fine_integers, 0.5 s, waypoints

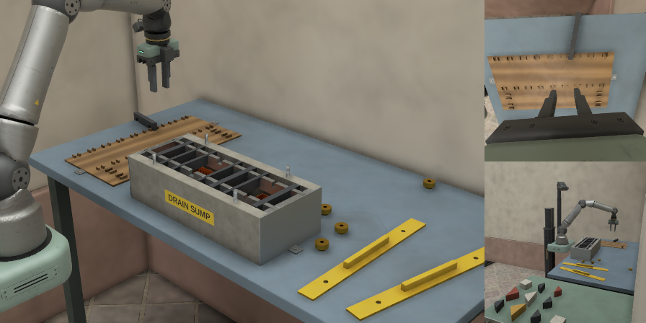R 597 175 156, 0 3 -100, 100 6 0, 33. Base. Camera -527 -1312 777, 63 65 -42, 72 -70 -2
59656,17509,15597,-21406,-22648,-364,3349,0,0,0

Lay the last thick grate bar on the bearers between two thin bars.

62258,27125,9373,-24207,-19980,-39,3349,0,-22,1
